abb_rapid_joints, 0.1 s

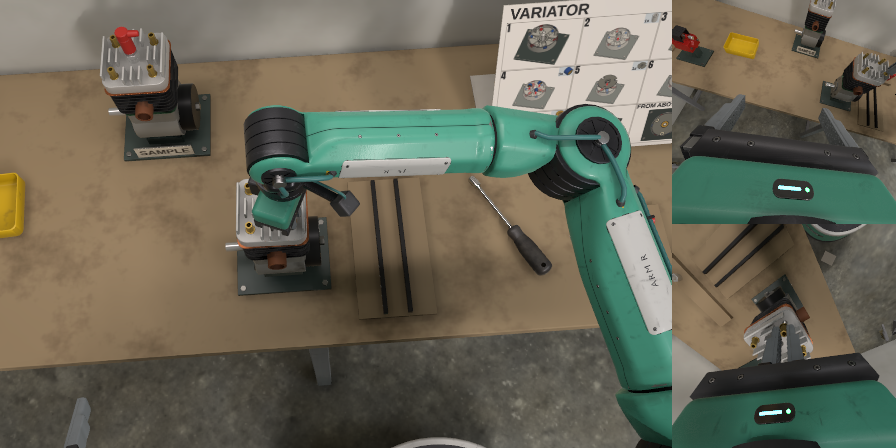R joints 102 19 -87 81 -79 99 -155, 632 -46 264, -1 -1 -100, -61 79 0, 9. L joints 50 58 -6 124 -105 95 20, 546 352 363, 72 -29 -64, -38 -93 -1, 110. Torso joints 557. Base. Camera 305 87 1113, 31 -20 -93, -55 -83 -1
T_ROB_R: MoveAbsJ [102.3,19.1,-86.6,80.8,-79.4,99.5,-154.6], vmax, fine, tool0;
T_ROB_R: g_MoveTo 9.0;
T_ROB_L: MoveAbsJ [50.0,58.4,-5.8,124.2,-104.9,94.8,20.0], vmax, fine, tool0;
T_ROB_L: g_MoveTo 110.0;
Set_torso [557.1];
Set_base [0.0,0.0,0.0];

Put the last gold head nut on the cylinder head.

T_ROB_R: MoveAbsJ [101.9,19.2,-86.8,81.1,-79.8,99.0,-154.5], vmax, fine, tool0;
T_ROB_R: g_MoveTo 0.3;
